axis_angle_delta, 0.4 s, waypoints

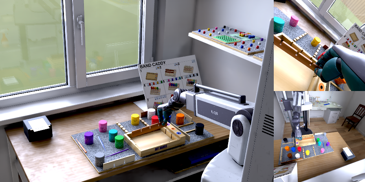R 650 -224 96, 4 0 -100, 97 -23 4, 0, tips 15 41 121, 24 54 121, 7 54 122, -8 29 64, -17 31 57. Base. Camera -386 1012 1000, 64 -65 -41, -70 -71 3

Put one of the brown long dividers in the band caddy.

position: 0.4 -0.1 -0.8; rotation: -0.12 0.09 -0.99 2.6; thumb: 0.7 3.9 -2.7; index: -0.5 -2.1 -1.0; middle: -0.2 -2.1 -1.4; ring: 0.0 0.0 0.0; little: 0.1 -0.1 0.1
base: 0.0 0.0 0.0
